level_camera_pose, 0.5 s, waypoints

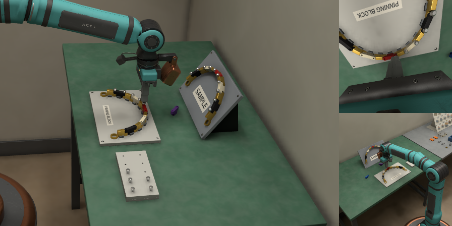R 4 964 1596, 0 100 0, -22 0 98, 0. Camera 1027, 5 54 84, 100 -9 0
R501741649500600500478500598000

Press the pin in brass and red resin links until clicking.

R501745649500600500478500597000
